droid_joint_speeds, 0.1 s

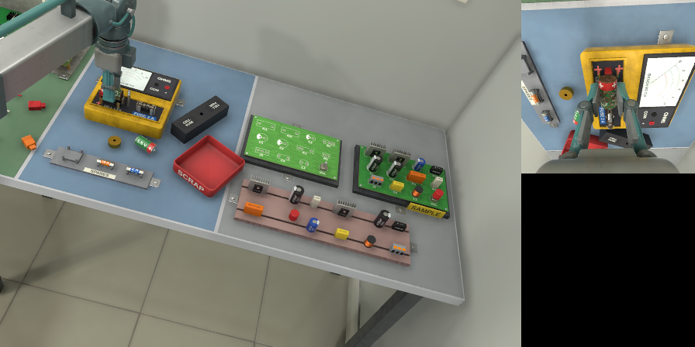R joints 14 86 204 204 0 -86 75, 890 -216 74, 1 0 -100, 100 1 1, 23. Torso joints 652. Camera 56 -510 895, 66 -7 -75, 16 -96 23

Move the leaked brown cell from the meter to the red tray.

[0.01, 0.15, -0.003, -0.003, 0.00, -0.14, -0.01, 1.00, 0.000]
